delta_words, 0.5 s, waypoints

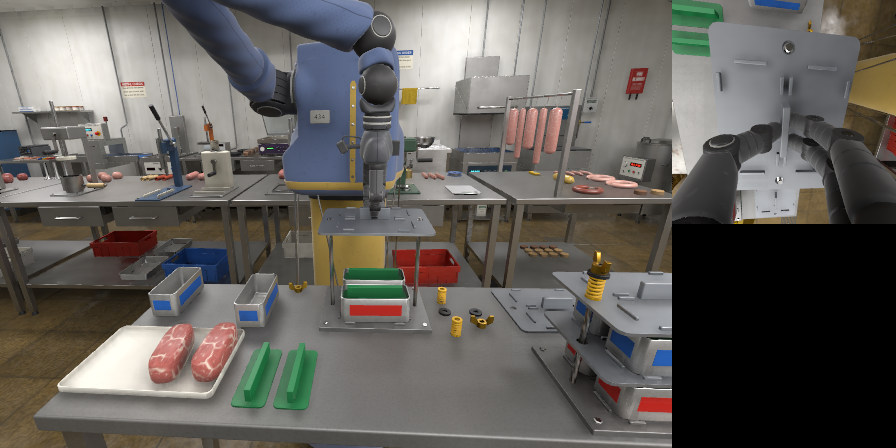R 84 211 757, -1 100 9, 7 -9 99, 4, tips 0 -13 176, 15 14 178, -15 13 178. Base. Camera 485, -1 31 95, 100 2 0

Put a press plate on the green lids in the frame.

R down 90 away 1 close 4t500523488i500481492m500480491 B500500500
